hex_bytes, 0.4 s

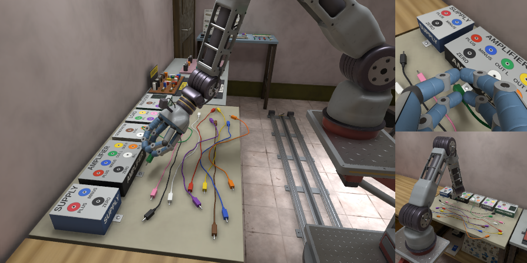R -130 420 632, -62 65 -44, -67 -13 73, 0, tips 18 -8 145, 18 5 146, -18 10 148, -18 -6 147. Base. Camera 514, 1 49 87, 100 -2 0

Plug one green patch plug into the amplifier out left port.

6E97D48A0741A2B9E5FFF800800800800800800800800800800800800800800800
